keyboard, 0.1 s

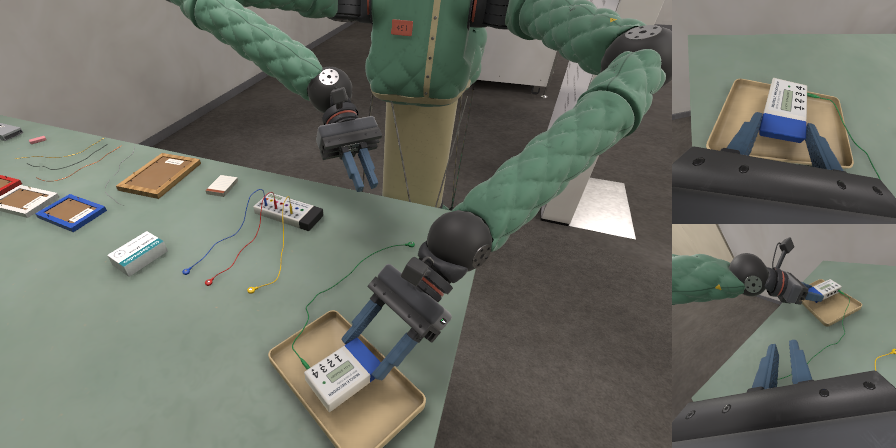R 40 391 609, 29 52 -80, -94 1 -34, 17. L 25 501 331, -66 58 -48, -59 0 81, 59. Camera 1352, -2 62 78, 100 3 0

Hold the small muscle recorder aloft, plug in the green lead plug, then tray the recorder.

L> f6 x14
